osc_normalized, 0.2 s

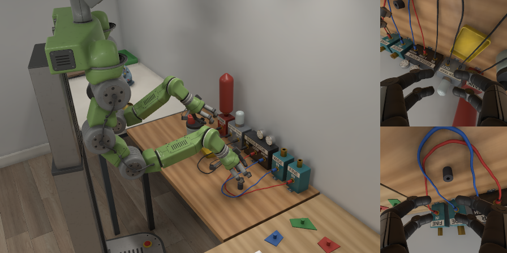R 567 -172 89, 61 -6 -79, 14 99 3, 41, tips 19 -28 131, 18 28 130, -18 28 130, -18 -28 130. L 513 121 192, 64 -11 -76, -34 84 -41, 33, tips 18 25 131, 18 -24 131, -18 -25 131, -18 25 131. Base. Camera 68 -1335 1061, 20 84 -51, 97 -26 -5

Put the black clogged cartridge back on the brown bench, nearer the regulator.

[-0.081, -0.143, 0.120, 0.077, 0.022, -0.050, 0.36, 0.000, 0.000, 0.000, 0.000, 0.000, 0.000, 0.000, 0.000, 0.000, 0.000, 0.000, 0.000, 0.000, 0.000, 0.000, 0.000, 0.000, 0.000, 0.47, 0.000, 0.000, 0.000, 0.000, 0.000, 0.000, 0.000, 0.000, 0.000, 0.000, 0.000, 0.000, 0.000, 0.000, 0.000]
